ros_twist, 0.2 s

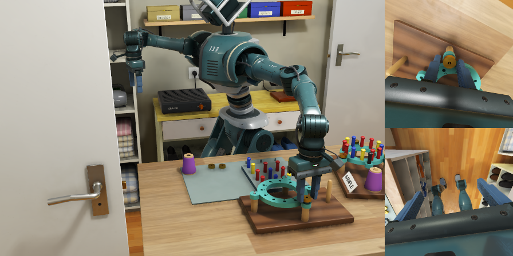R 437 -73 240, 0 0 -100, 0 -100 0, 110. L 202 802 100, 0 0 -100, 100 -8 0, 34. Base. Camera 859 1546 673, -36 -86 -36, -92 40 -3

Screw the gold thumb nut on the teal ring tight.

right_twist: {linear: {x: 0.000, y: 0.000, z: 0.000}, angular: {x: 0.00, y: 0.00, z: 0.00}}
right_gripper: {position: 0.110}
left_twist: {linear: {x: 0.003, y: 0.000, z: 0.000}, angular: {x: 0.00, y: 0.00, z: 2.10}}
left_gripper: {position: 0.034}
cmd_vel: {linear: {x: 0.000, y: 0.000}, angular: {z: 0.00}}
